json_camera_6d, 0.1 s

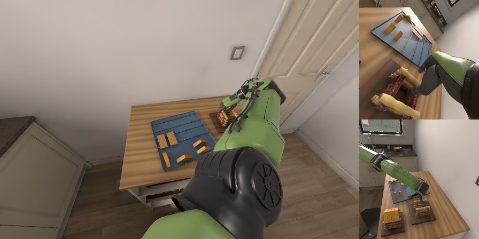R 301 -56 798, -2 50 87, -98 15 -11, 29, tips 15 16 124, 15 78 125, 6 43 74, -10 41 66. Base. Head -52 46. Camera 651, 0 -69 -72
{"arm": {"position": [0.301, -0.056, 0.798], "rotation": [0.190, 0.854, -0.484, -0.981, 0.153, -0.115], "gripper": 0.029, "thumb": [0.015, 0.016, 0.124], "index": [0.015, 0.078, 0.125], "middle": [0.006, 0.043, 0.074], "ring": [-0.010, 0.041, 0.066]}, "base": [0.000, 0.000, 0.000], "head": [-0.909, 0.806]}

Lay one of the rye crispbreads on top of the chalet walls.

{"arm": {"position": [0.301, -0.066, 0.788], "rotation": [0.193, 0.848, -0.493, -0.981, 0.150, -0.126], "gripper": 0.036, "thumb": [0.015, 0.012, 0.124], "index": [0.015, 0.082, 0.125], "middle": [0.006, 0.043, 0.074], "ring": [-0.010, 0.040, 0.065]}, "base": [0.000, 0.000, 0.000], "head": [-0.908, 0.805]}
